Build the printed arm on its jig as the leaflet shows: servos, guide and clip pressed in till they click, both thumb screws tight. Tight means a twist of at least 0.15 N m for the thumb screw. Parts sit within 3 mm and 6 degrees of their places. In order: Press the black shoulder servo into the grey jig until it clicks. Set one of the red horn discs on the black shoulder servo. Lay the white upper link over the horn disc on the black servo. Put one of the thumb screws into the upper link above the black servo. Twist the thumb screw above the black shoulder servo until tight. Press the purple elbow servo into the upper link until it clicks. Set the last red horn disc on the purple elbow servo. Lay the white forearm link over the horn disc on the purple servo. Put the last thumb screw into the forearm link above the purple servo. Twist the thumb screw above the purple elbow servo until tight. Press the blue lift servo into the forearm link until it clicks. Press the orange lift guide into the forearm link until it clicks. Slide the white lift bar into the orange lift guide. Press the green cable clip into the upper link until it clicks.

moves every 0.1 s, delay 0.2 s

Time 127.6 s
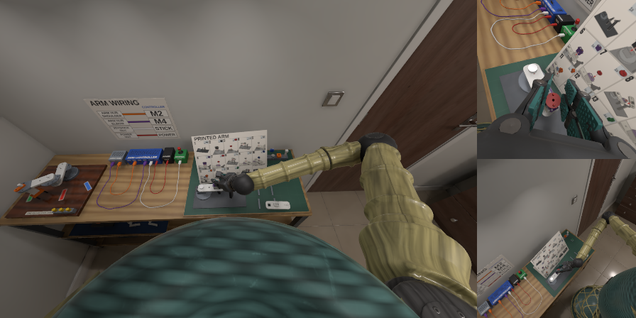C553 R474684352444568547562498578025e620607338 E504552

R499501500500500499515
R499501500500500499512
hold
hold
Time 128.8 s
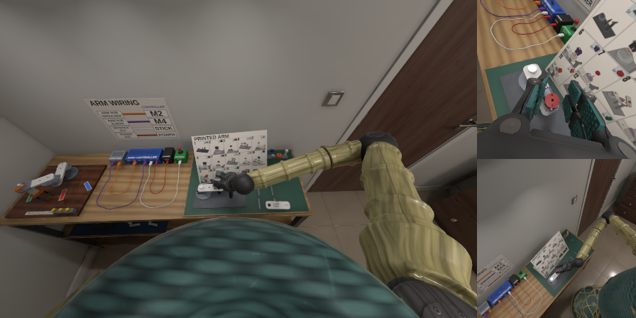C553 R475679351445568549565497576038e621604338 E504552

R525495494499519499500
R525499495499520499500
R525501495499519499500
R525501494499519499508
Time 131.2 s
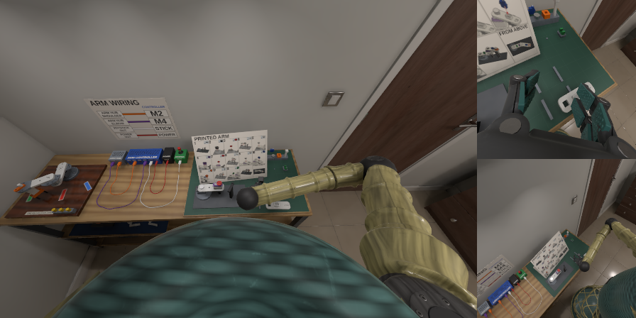C553 R537690337546577544569500428070e627623327 E504552

R522509494499519501500e510496494
R522509494499520501500e512500491
R522509494499519501500e514503488
R522510494499519501500e516505485
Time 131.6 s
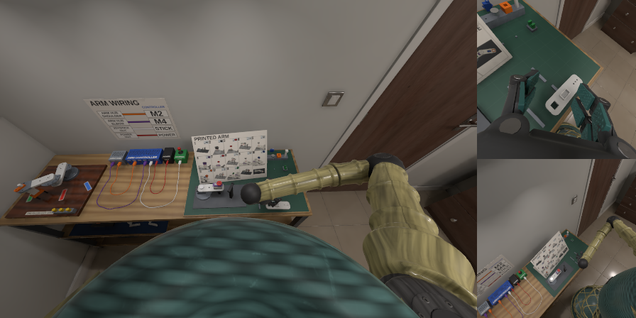C553 R547694334556578528545500411070e631620325 E504552

R522511494499519501500
R522512495500519502500
R520514495500517502500
R517516496500514501500e512513481
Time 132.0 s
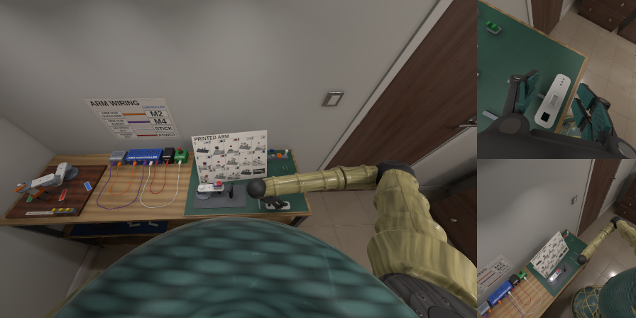C553 R556699332560580511517500402070e639623317 E504552

R511514497500509500500e508515483
hold
hold
R499500499
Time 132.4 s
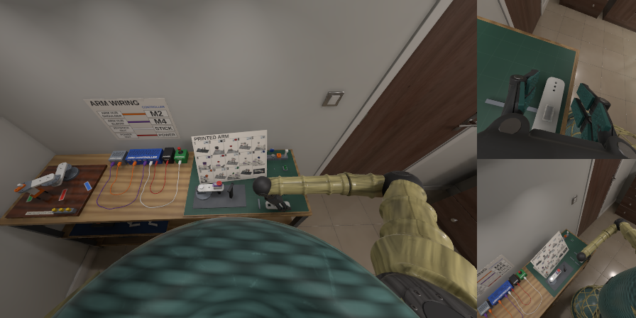C553 R561704331560580502503500400070e642628311 E504552

R500500499
R500500500
R499501501500500500486
R499507501
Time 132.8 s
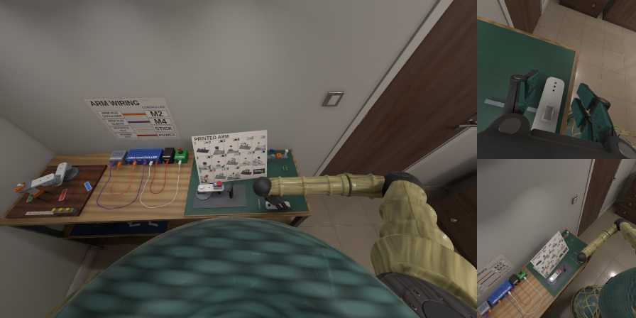C553 R561705330560580502503500400070e642628311 E504552

R499513501
R500515500
R500513499
R499507500
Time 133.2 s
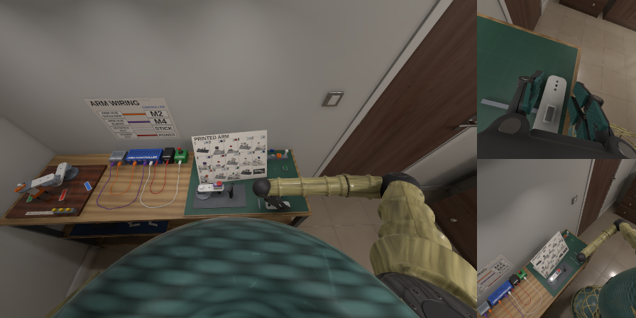C553 R561709331560580502503500400056e641630311 E504552

R499502500
hold
R500500500500500500460
R500500500500500500460
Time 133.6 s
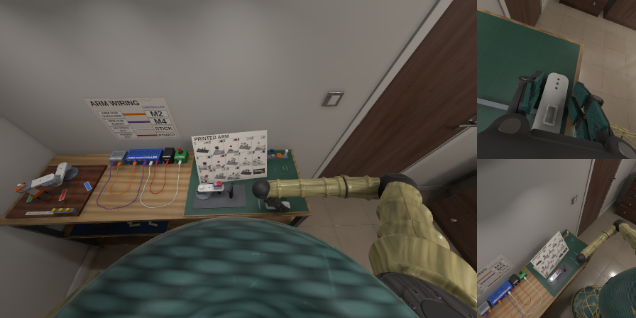C553 R561711331560580502503500400056e641630311 E504552

R500499500500500500460
R500499500500500500460
R499500500500500500490
R499500500500500500490
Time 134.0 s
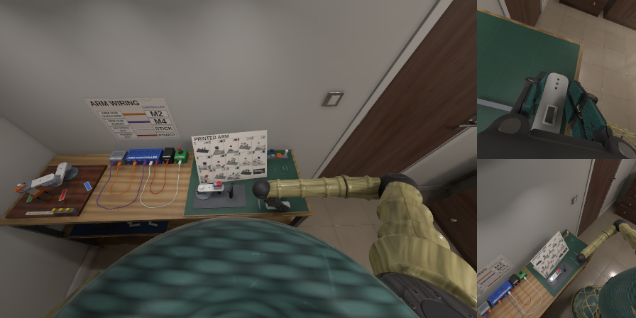C553 R561711331560580502503500400043e641630311 E504552

R500500500500500500490
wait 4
R496489501500497500500
R491479502500492500500
R486478504500487499500
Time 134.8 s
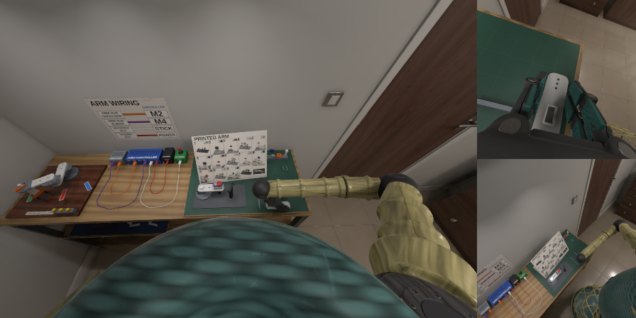C553 R561711331560580502504500400043e641629311 E504552

R483483505500484499500
R482486505500482499500
R482488505500481499500
R481489505500481499500
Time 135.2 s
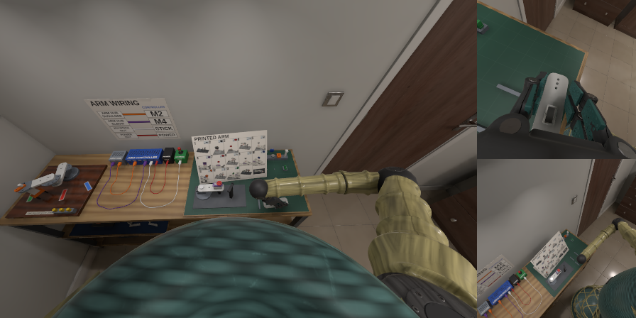C553 R555702333559580515524500403043e637625318 E504552

R481489506501482499500
R481489505500482499500
R482489505500481500500e492489511
R481490505501481500500
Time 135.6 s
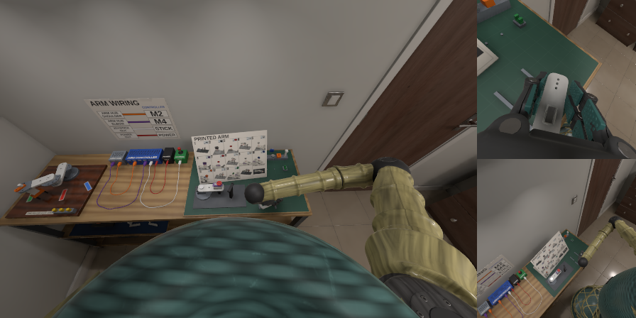C553 R547697335553578532551500414043e632620325 E504552

R482490505501481500500
R481490505500481500500
R481490505500482499500
R481490505501482499500
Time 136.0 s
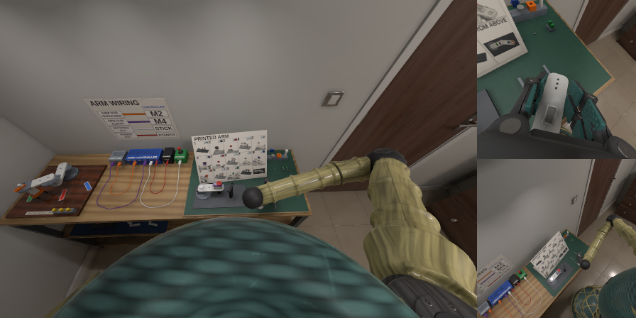C553 R539693337542578546573500432043e629613330 E504552

R481490505501481500500
R481490505501481500500
R481490505501482500500
R481490504500482500500
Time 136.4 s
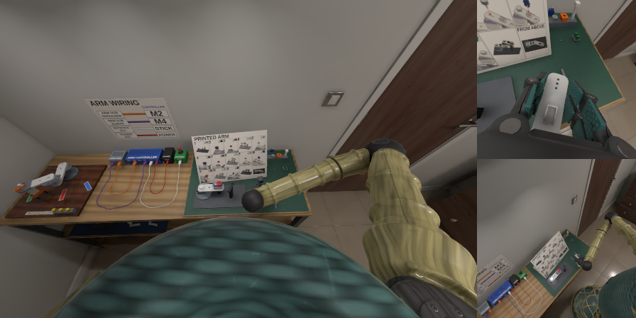C553 R531689340529577557590500455043e626606335 E504552

R481490505500481500500
R481490505501481500500
R481490504501481501500
R480490504501481501500
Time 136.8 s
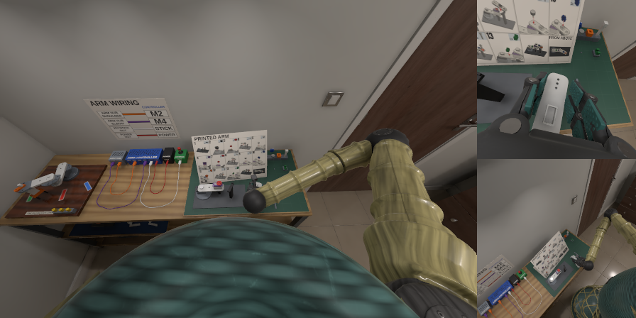C553 R522684342512576564598500482043e624598338 E504552

R481490504500481500500
R481491504500481500500
R481491505501481501500
R481491504501481501500
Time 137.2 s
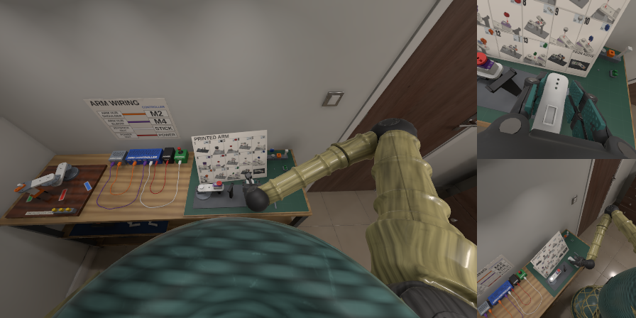C553 R514680344493575565599500511043e624588339 E504552

R480492503500481501500
R480492503500482501500
R480493503500482500500
R479495503500481500500
